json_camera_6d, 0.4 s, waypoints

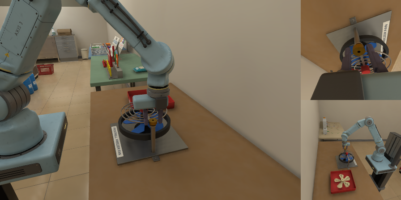R 26 64 558, 2 91 42, -98 10 -16, 35. Base. Camera 429, -2 -91 -41
{"arm": {"position": [0.026, 0.064, 0.558], "rotation": [0.190, 0.410, -0.892, -0.982, 0.097, -0.164], "gripper": 0.035}, "base": [0.000, 0.000, 0.000]}

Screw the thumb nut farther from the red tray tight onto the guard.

{"arm": {"position": [0.015, 0.059, 0.569], "rotation": [0.913, 0.157, -0.377, -0.408, 0.391, -0.825], "gripper": 0.035}, "base": [0.000, 0.000, 0.000]}
